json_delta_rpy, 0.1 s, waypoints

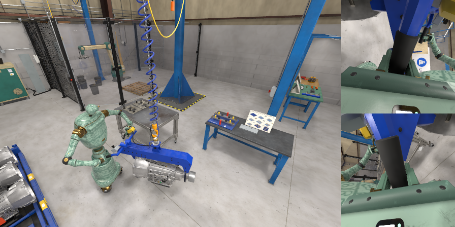R 379 -207 209, 21 94 -27, 47 -33 -82, 33. L 392 210 211, 18 -90 -40, -45 -44 78, 33. Base. Camera 1458 -1315 1616, -21 84 -50, 97 25 0

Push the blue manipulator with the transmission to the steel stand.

{"right": {"position": {"x": 10.1, "y": 0.6, "z": 0.3}, "rotation": {"roll": 0.1, "pitch": -0.1, "yaw": 0.2}, "grip": 0.00}, "left": {"position": {"x": 5.1, "y": 1.3, "z": 0.1}, "rotation": {"roll": 0.2, "pitch": 0.3, "yaw": 0.2}, "grip": 0.00}, "base": {"forward": 12.7, "left": -8.4, "turn_left": 0.7}}
